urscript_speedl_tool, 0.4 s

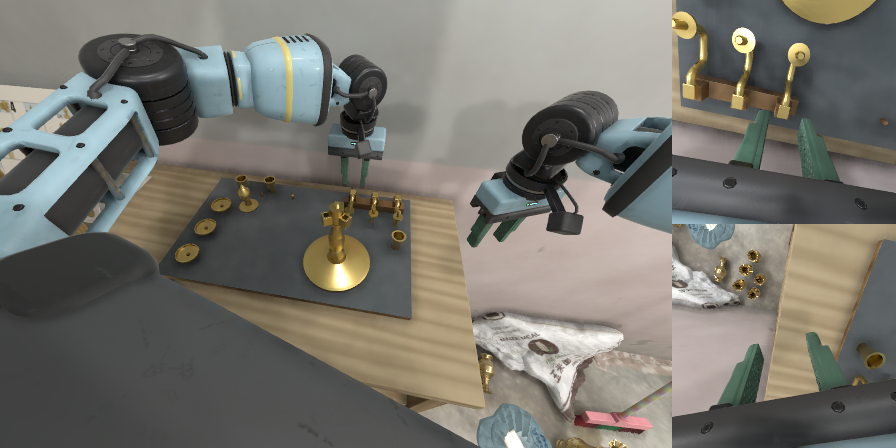R 274 365 279, 0 100 -1, -97 0 -23, 45. L 42 384 463, 0 100 0, -99 0 17, 30. Base. Head 26 50. Camera 493, 0 76 65, 100 0 0

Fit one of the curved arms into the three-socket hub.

speedl(in_tool([0.000, 0.000, 0.000, 0.00, 0.00, 0.00]), a=5) # right
rq_move(151) # right
speedl(in_tool([-0.003, 0.000, 0.031, 0.00, -0.02, 0.00]), a=5) # left
rq_move(185) # left
set_base([0.000, 0.000, 0.000])
set_head([0.00, 0.00])
